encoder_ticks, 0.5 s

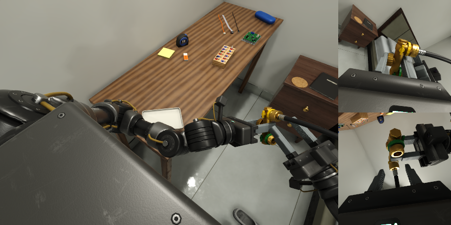R joints 26 39 -51 122 -7 -3 46, 487 -40 245, 46 88 11, -89 46 -2, 57. L joints 32 27 -77 127 36 -45 -120, 500 0 202, 80 -59 -13, -38 -66 64, 36. Torso joints 719. Camera 108 46 645, 46 36 -81, 62 -78 0
2348,2495,1473,3435,1969,2016,2567,57,2417,2350,1168,3492,2463,1539,685,36,719

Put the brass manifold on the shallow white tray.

2299,2635,1531,3349,1987,2234,2615,70,2540,2404,1113,3493,2257,1581,1071,0,719
